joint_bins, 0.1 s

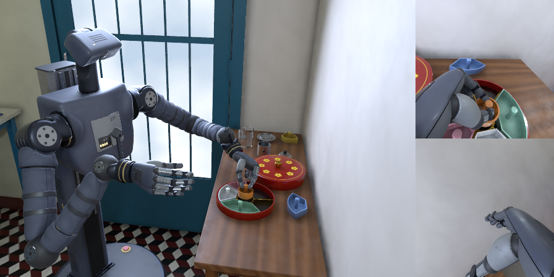R joints 25 26 -21 139 1 -62 105, 535 -113 300, 66 74 -12, 74 -62 25, 96, tips 15 -12 123, 21 106 124, 4 106 125, -13 107 122, -28 104 102. L joints 11 55 -15 117 47 -45 75, 552 240 75, 30 -71 -64, -92 -38 0, 4, tips 15 -32 124, 16 -57 125, 6 -45 63, -10 -43 56, -21 -39 53. Torso joints 593. Camera 1035 -767 786, -49 76 -43, 83 55 1

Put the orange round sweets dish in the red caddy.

128 128 128 128 128 128 128 255 128 128 128 128 128 128 128 128 128 128 128 128 128 128 128 127 127 128 127 127 129 127 0 128 128 128 128 128 128 128 128 128 128 128 128 128 128 128 128
